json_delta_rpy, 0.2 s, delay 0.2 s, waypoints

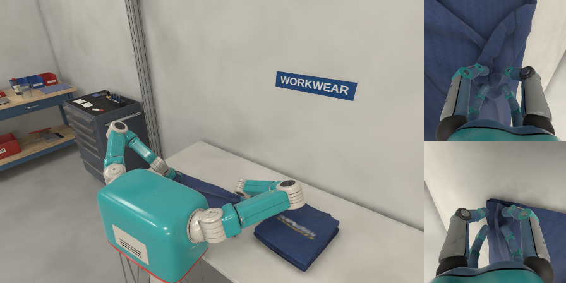R 498 -208 43, 53 2 -85, -60 71 -36, 34, tips 0 -24 123, 24 0 123, 0 24 123, -24 0 123. L 419 266 56, 53 1 -84, 60 70 39, 35, tips 0 24 123, 24 0 123, 0 -24 123, -24 0 123. Base. Camera -490 -671 1014, 71 51 -48, 56 -83 -4

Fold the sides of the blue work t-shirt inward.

{"right": {"position": {"x": 0.0, "y": 0.0, "z": 30.0}, "rotation": {"roll": 0.3, "pitch": 0.9, "yaw": -0.1}, "thumb": {"thumb_x": 0.0, "thumb_y": -0.2, "thumb_z": 0.3}, "index": {"index_x": -0.1, "index_y": 0.0, "index_z": 0.0}, "middle": {"middle_x": 0.0, "middle_y": -0.2, "middle_z": 0.0}, "ring": {"ring_x": -0.2, "ring_y": 0.0, "ring_z": 0.1}}, "left": {"position": {"x": 0.0, "y": 0.0, "z": 40.0}, "rotation": {"roll": 0.0, "pitch": 0.5, "yaw": 0.0}, "grip": 0.27, "thumb": {"thumb_x": 0.0, "thumb_y": -0.2, "thumb_z": 0.0}, "index": {"index_x": 0.5, "index_y": 0.0, "index_z": -0.1}, "middle": {"middle_x": 0.0, "middle_y": 0.3, "middle_z": -0.1}, "ring": {"ring_x": 0.1, "ring_y": 0.0, "ring_z": 0.0}}}
